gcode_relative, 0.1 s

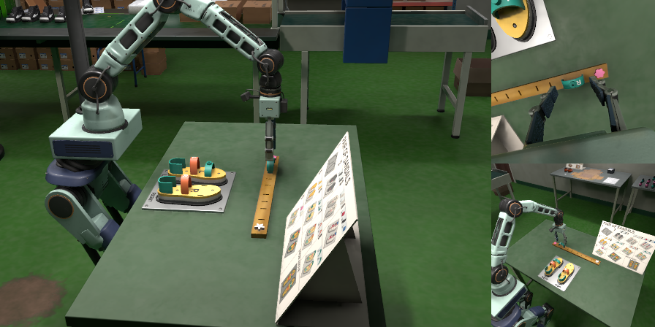R 581 -36 904, -1 0 -100, 0 100 0, 77. Base. Camera 719 -1611 1616, -12 89 -43, 99 13 -3

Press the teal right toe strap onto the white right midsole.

G4 P0
